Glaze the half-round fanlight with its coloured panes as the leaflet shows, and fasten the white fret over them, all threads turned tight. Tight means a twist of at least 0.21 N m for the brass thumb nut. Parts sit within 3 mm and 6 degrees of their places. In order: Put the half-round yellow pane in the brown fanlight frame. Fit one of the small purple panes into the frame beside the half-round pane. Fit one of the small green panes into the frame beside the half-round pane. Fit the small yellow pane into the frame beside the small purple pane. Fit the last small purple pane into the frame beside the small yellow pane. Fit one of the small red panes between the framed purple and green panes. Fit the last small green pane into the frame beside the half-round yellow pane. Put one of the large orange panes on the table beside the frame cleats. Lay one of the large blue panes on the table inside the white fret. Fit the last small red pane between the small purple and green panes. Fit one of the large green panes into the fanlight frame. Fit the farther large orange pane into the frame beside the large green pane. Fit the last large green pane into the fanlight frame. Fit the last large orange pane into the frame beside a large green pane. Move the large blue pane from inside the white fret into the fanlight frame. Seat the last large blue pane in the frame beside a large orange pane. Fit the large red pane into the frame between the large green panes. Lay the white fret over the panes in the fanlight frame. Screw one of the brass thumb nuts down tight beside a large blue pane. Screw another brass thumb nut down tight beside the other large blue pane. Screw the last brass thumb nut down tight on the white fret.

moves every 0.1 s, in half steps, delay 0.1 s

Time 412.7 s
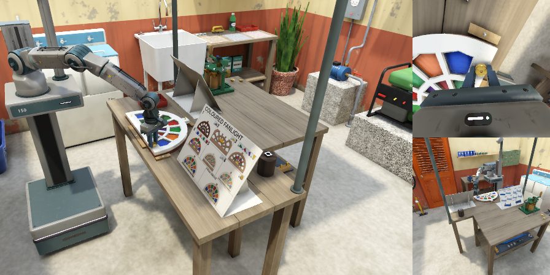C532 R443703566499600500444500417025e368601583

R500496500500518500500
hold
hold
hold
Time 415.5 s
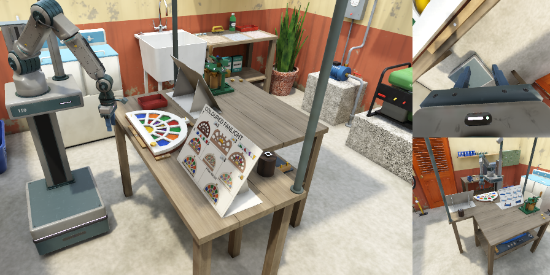C532 R390690585500600500495500400050e343556584

hold
R500502500
hold
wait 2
B499500499
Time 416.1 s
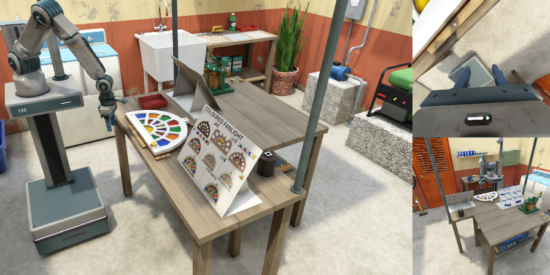C532 R390690585500600500495500400050e343556583

B495500495
B489500488
B483500481
B477501475
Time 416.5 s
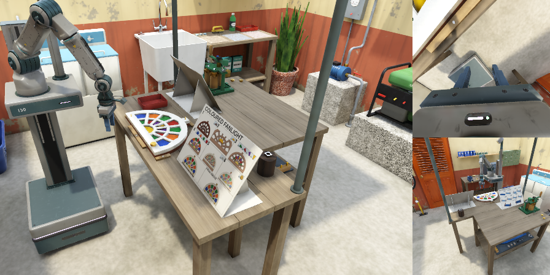C532 R387691585500600500493500400050e342556584

R498498499 B471501469
B465501464
B460501460
B455502453
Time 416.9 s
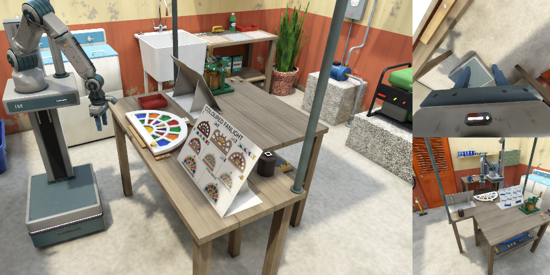C532 R375690586500600500483500401050e329556591

B451502447
B446503443
R500498500 B442503440
B437504434
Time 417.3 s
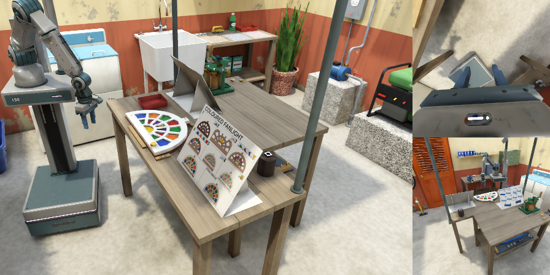C532 R357690591500600500468500405050e312556602

B434504431
B431505428
R498500501 B428505426
B426506423
